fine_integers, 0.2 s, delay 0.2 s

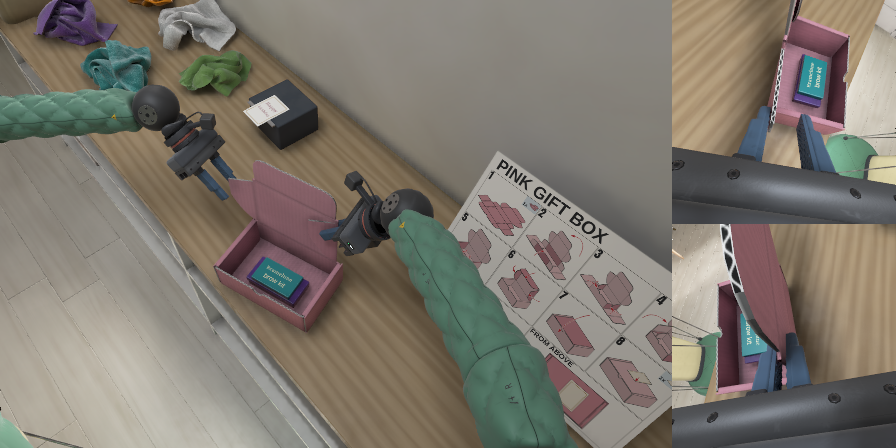R 762 -118 169, -15 69 -71, 99 15 -6, 7. L 716 114 169, 7 -70 -71, -99 -16 5, 30. Base. Camera 311 -502 1037, 45 36 -82, 63 -78 0
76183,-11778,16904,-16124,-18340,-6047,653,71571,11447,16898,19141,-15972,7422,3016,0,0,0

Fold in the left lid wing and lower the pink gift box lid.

76290,-11840,16819,-16160,-18321,-6058,0,68101,8848,17048,19136,-15984,7372,2994,0,0,0
